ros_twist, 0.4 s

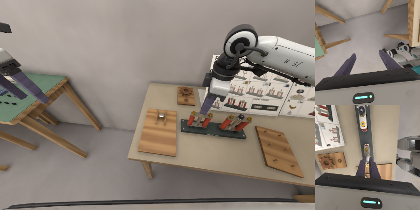R 427 -204 152, 0 0 -100, -92 40 0, 14. L 433 453 229, 0 0 -100, -22 -98 0, 92. Base. Head -1 48. Camera 148 -1 497, 67 -1 -75, -2 -100 0

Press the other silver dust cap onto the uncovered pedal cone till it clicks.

right_twist: {linear: {x: 0.029, y: 0.084, z: 0.024}, angular: {x: 0.00, y: 0.00, z: 0.14}}
right_gripper: {position: 0.040}
left_twist: {linear: {x: 0.000, y: 0.000, z: 0.000}, angular: {x: 0.00, y: 0.00, z: 0.00}}
left_gripper: {position: 0.092}
cmd_vel: {linear: {x: 0.000, y: 0.000}, angular: {z: 0.000}}
head: {pan: 0.00, tilt: 0.00}
